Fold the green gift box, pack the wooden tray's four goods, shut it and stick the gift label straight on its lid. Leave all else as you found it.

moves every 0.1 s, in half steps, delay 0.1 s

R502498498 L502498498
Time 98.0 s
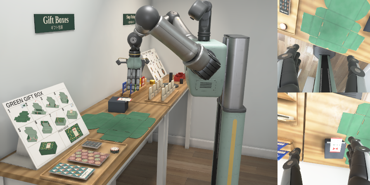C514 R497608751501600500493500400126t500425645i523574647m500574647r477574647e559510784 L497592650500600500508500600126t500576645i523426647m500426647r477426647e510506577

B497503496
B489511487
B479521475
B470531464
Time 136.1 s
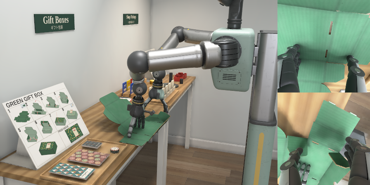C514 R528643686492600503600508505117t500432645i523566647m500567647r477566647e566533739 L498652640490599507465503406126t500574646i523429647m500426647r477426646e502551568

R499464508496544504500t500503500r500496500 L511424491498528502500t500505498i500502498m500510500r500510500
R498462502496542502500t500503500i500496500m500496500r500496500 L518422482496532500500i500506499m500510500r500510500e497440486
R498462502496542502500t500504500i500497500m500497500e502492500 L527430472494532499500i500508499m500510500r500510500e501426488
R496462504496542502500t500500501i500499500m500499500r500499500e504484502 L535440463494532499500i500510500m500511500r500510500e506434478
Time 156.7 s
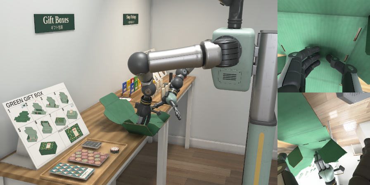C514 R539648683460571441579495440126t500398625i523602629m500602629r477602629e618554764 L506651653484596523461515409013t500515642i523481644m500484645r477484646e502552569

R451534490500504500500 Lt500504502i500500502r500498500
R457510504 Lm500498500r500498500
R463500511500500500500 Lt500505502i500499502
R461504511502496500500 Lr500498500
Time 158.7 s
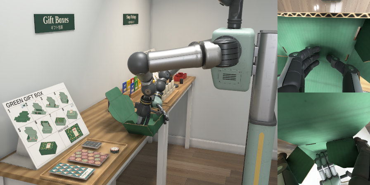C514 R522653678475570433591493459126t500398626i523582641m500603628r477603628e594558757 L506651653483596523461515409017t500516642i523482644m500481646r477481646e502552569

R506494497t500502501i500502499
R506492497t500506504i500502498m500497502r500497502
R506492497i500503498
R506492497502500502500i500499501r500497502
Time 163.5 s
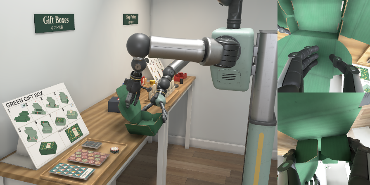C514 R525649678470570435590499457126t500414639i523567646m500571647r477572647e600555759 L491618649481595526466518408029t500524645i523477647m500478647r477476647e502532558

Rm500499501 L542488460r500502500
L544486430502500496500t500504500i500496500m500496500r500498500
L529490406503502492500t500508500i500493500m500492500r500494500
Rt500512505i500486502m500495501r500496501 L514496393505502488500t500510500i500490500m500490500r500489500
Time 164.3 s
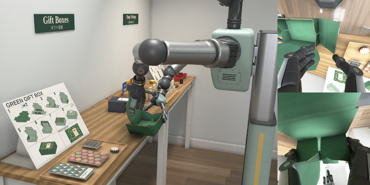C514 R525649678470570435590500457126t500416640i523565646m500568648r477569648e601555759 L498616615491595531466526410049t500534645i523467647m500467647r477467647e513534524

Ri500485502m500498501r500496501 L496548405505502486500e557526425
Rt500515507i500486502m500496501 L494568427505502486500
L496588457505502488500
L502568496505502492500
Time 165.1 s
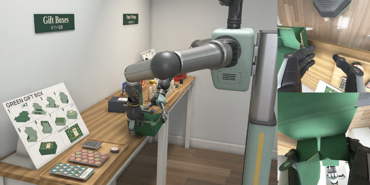C514 R525649679470570436590500457126t500415640i523564646m500568648r477569648e600555759 L499634603505592539468538413050t500534645i523468647m500467647r477468646e524543509

L521498554502500498500
L520494550502500500500
L518488548504500500500e477496530
L516488544r500499500
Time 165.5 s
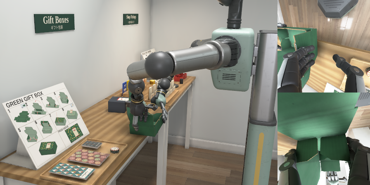C514 R525649679470570435591500457126t500415640i523564646m500569648r477569648e601555759 L503633614506591541469541414050t500534645i523467647m500467647r477468647e519545515

L515490539504500500500
L512494527
Rm500498501
hold
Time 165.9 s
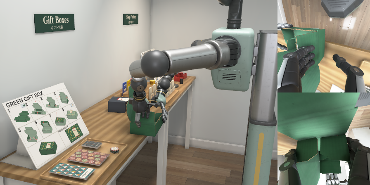C514 R525649679470570435591500457126t500415640i523564646m500568648r477569648e600555759 L505631622506590543469543415050t500534645i523467647m500467647r477468647e515544520

Lr500498500
L502498500
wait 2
L502498498
hold
L504498498
hold
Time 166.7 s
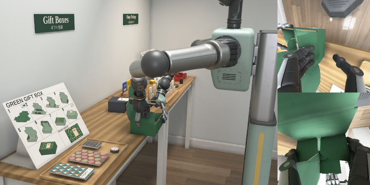C514 R525649679470570435591500457126t500416640i523564646m500569648r477569648e600555759 L505631621506590543469543415050t500534645i523467647m500467647r477467646e515544520

hold
L516498503509496495500m500501500
L527498510517492489500t500498500i500502500m500502500r500501500
L526504520523494490500i500501500
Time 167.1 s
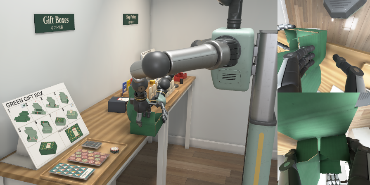C514 R525649679470570435591500458126t500416640i523564646m500570648r477569648e600555759 L508631622508588547472547416049t500534645i523467647m500467647r477466646e516545518

L517512532525498492500t500494499i500503499m500503499r500503500
L511516533523500494500t500488498i500504499m500506499r500506499
L509518531518502496500i500504499r500506499
L508518525512500497500t500493499i500502501m500503500
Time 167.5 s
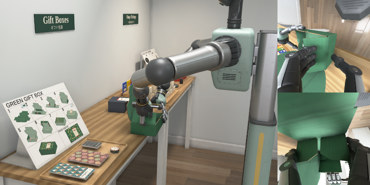C514 R525649679470570435591500458126t500416640i523564646m500569648r477569648e600555759 L511633629512578561476562425036t500527644i523474645m500473646r477471646e519550515

L506518519504500498500t500505501i500496502m500497501r500499501
L507516513492500501500r500498501
L505514510484500505500t500506501i500494502m500497501r500499501
L505512510479498508500
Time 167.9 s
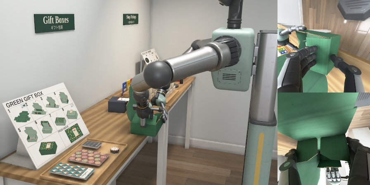C514 R525649679470570436591500458126t500416640i523564646m500569648r477569648e600555759 L512636633513578561476562426038t500528644i523474646m500472647r477472646e518553518

L503514508477498508500t500499500i500499501m500502500r500501500e467486549
L506516505476500504500t500497500i500501500
L506516503474502500500t500495499i500503499m500503499r500502499
L506516503470502501500t500495499
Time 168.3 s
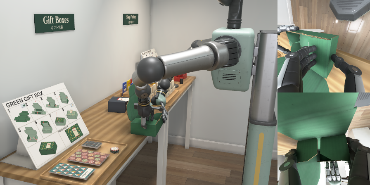C514 R525649679470570435591500458126t500416640i523564646m500569648r477569648e600555759 L513639634510587548475549417038t500528644i523472646m500473647r477473647e512551527

L504514500467500507500i500503500
L504514500465500511500r500501500
Rm500495502 L504516502463500511500
L502514502461500511500
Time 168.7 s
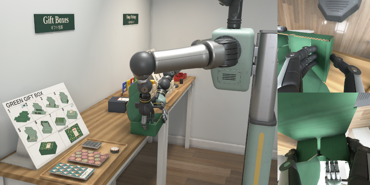C514 R525649679470570435591500458126t500416640i523564646m500570648r477570648e600555759 L513642634507596527473528408034t500526644i523474646m500474646r477474646e505548542

L500514500461500513500
L500514500461500513500e489480620
L500512498461500513500t500497500i500502500m500502500r500502500e497476626
Re494500497 L498510498463500513500e505470621
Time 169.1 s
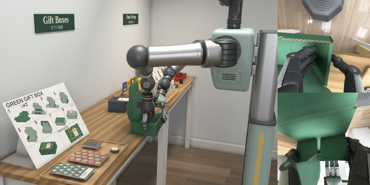C514 R525649679470570435591500458126t500416640i523564646m500570648r477570648e601555759 L514645635499600500472500404033t500525644i523474646m500474646r477474646e501545565

L498506498467500511500i500502500r500502500e514468612
L496502498471500509500i500503500m500502500r500502500e521468602
L498504496477498508500t500496499m500502500r500502500e521476582
L498500498487498507500
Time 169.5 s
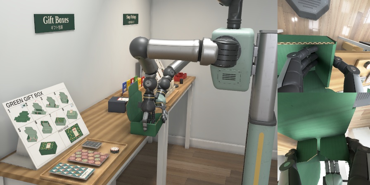C514 R525649679470570435590500457126t500416640i523563646m500569649r477569648e600555759 L514647635493597477473476407030t500524644i523476646m500476646r477476646e504538589

Lm500502500r500502500
Lt500496499i500502500r500502500
Lt500496499i500503500m500502500r500503500
Lt500495499m500503500
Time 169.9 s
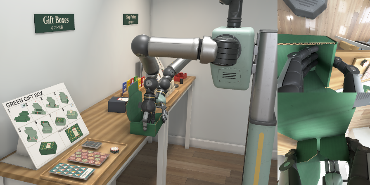C514 R525649679470570436590500457126t500415640i523563646m500569649r477569648e600554759 L513647635491596474474472408028t500522644i523477646m500477646r477477646e506537595

L500500496498500498500t500494498i500504499r500504499
L499502492t500493498i500504499m500504499r500504499e502494504
L499500492500500498500t500492498i500505499m500505499r500505499e500490500
L499498492502500498500i500505499m500505499r500505499e499492494
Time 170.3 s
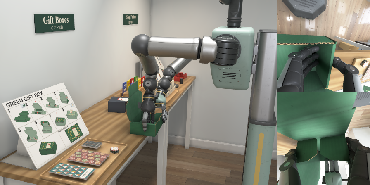C514 R525649679470570435590500457126t500415640i523563646m500569649r477569648e600554759 L513647634492596473474472408022t500519643i523479646m500479646r477479646e506536595

L499498490510500497500t500493498i500506499m500505499r500506499e489498465
L499498490521500494500t500493498i500506498m500505499r500506498e482498434
L499500490529500493500t500492498i500507498m500506499r500506498e481498416
L501498492531500491500t500493498m500506498r500506498
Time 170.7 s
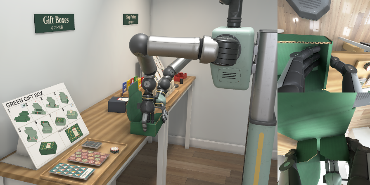C514 R525649679470570435590499457126t500415640i523563646m500569649r477569648e600554759 L513647633495598483473482405014t500514642i523483645m500483645r477483645e504535587

L503498492531500491500t500493498i500506499m500506499r500506499
L503498494531500491500t500493498i500506499m500506499r500506499
L500498496521500494500t500492498i500506499r500506499
L500498496510500497500t500491497i500507498m500506498r500506498
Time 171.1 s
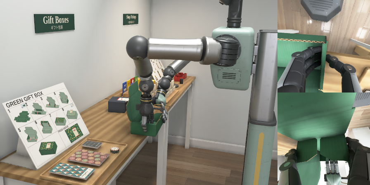C514 R525649679470570435590499457126t500416640i523563646m500569649r477569648e600554759 L512647632502600505472505404006t500511641i523487645m500487645r477487644e501536567

Lt500491497i500507498m500506498r500507498
Lt500490496i500508497m500507498r500507498
Lt500489496r500508498
Lt500488495i500509497m500508498
Lt500486494m500508497r500509497
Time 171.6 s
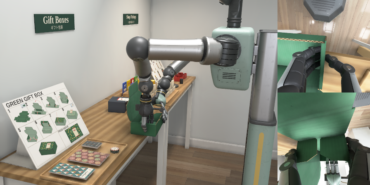C514 R525649679470570435590499457126t500416640i523563646m500569649r477569648e600554759 L512647632502600507472508404004t500510642i523488645m500489646r477489645e501536563

Li500510496m500509496
Lt500484493i500511496m500510496r500510496
hold
L500500498t500483492i500512496m500511496r500511496
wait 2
L500506496498500502500t500485493i500511495m500510496r500510496
L500512496496500502500t500486494i500510496m500509497r500509496
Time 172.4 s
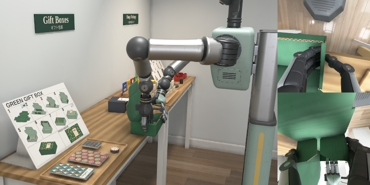C514 R525649679470570435590500457126t500416640i523563646m500569649r477569648e600554759 L512647632502600507472508404004t500510643i523489646m500489646r477489645e501536563

L500518498494500501500
L500522498494500501500t500488495i500509496m500508497r500508497
L500528496494500501500t500487494i500507497m500507497r500507498
L500532496494500501500
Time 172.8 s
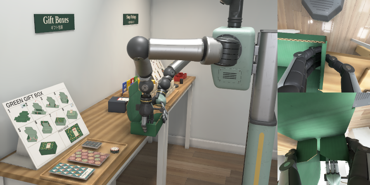C514 R525649679470570435590500457126t500416640i523563646m500569649r477569648e600554759 L512647632501600504472504404004t500510642i523489645m500489646r477489645e501536566

Lr500506498
hold
L502514496498500500500
Lt500488495i500507498m500507498
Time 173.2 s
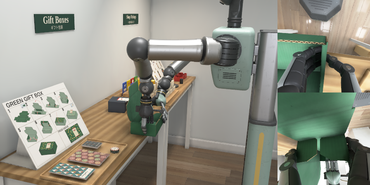C514 R525649679470570435590500457126t500416640i523563646m500569649r477569648e600555759 L512650632500600502472502404004t500510642i523489645m500489645r477489645e501538568

hold
L503514494500500500500
L503516494510500497500
L503516492523500492500
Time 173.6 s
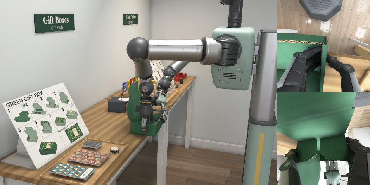C514 R525649679470570435590500457126t500416640i523563646m500569649r477569648e600555759 L512650632500600502472502404004t500510642i523488645m500489645r477489645e501538569

L503514490529500491500
R500498498t500511505i500491501m500498500r500497501 L503514490531500491500
R502498502t500504502i500497500m500499500r500499500 L503514492529500491500e515524423
R503496506t500499500i500501500m500501500r500501500 L503514492527500490500e516520435
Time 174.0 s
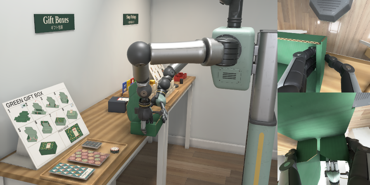C514 R525649679470570435590500457126t500416640i523563646m500568649r477569648e600554759 L512650631506598521473522406003t500509642i523488646m500488646r477488645e503541552

R505494514 L505514494519500494500e512516459
R508488525t500499499i500501500m500502499r500501500 Le505516486
R517480538t500499499i500502500r500501500 L504510498t500491497i500511496m500510496r500509497
R530474545502498498500i500501500
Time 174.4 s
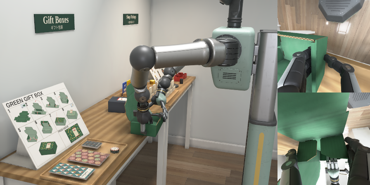C514 R526648682470570435590499457126t500414640i523564646m500570648r477571648e602553760 L512650631510593534474536410003t500508641i523486647m500487646r477487646e505543542

R549458531512488497500t500502501i500502500m500501500r500501500
R562444508523478494500t500506503i500505500m500502499r500501499
R546428484527472490500t500508504i500508500r500502499
R519422466529470489500t500508504i500507500m500502499
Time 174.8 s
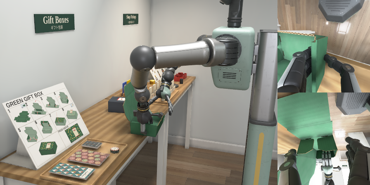C514 R534641688475574438593501463126t500415640i523566646m500571648r477572647e611546763 L512650631510593534474536410003t500508641i523487647m500487646r477487646e505543541

R489436443529470491500m500502500e396442469
R467460425529472491500m500502500r500501500
R455484416529472491500
R457502418527474490500
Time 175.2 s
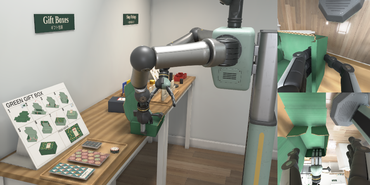C514 R535626678494588454599499486126t500423644i523574646m500574647r477573647e591534757 L512650631510593534474536410003t500508641i523487647m500487646r477487646e505543541

R477506448517482493500t500501501
R494502481506494499500
Lt500493497i500511495
hold
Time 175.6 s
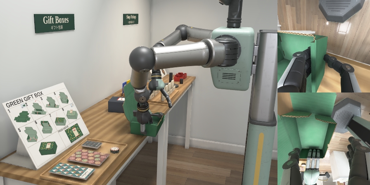C514 R529627666504594466600495499126t500424645i523574646m500574647r477574647e572531744 L512650631510593535474536410003t500507641i523486647m500487646r477487646e505543542

hold
hold
R513496515494504501500t500497498i500503499m500503498r500503498 Lt500494499i500510496m500509497r500508497
R525492530488508503500t500494496i500507497m500507496r500507496 Lt500495499i500509496m500508497
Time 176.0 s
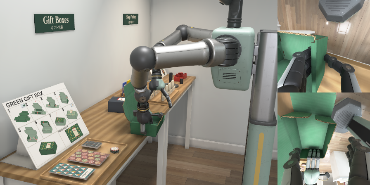C514 R529627667504594465600496499126t500424645i523574646m500574647r477574647e572531744 L512650631510593534474536410003t500508641i523487646m500487646r477487646e505543541

R530496541486510503500t500490494i500510494m500510494r500510494 Lt500496500i500509497r500507497
R528502541486510503500t500488493i500511493m500511493r500512493 L504510498498500500500t500497500
R524512540486510503500t500487492i500512492m500512492r500512492 Li500508497m500507497
R517518540486510505500t500488491i500511492m500511492r500511492e563518532 Lr500506498
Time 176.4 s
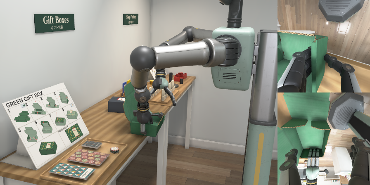C514 R535627674499590456600497492126t500416640i523583641m500583642r477583641e586534754 L512650631510593534474536410004t500508641i523487646m500487646r477487646e505543541

R509526537486510503500m500508494 Lt500497500m500507498
R501532532486510503500
R496538526486510503500
R488538521486510503500
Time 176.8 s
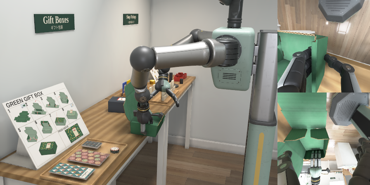C514 R537632682493585447599498485126t500406633i523593634m500593634r477593634e598539760 L512650631510593534474535410004t500509642i523487646m500487646r477487646e505543542

R483538515488510503500
R479540510488512505500
R474536504486512505500
R470534499486510505500
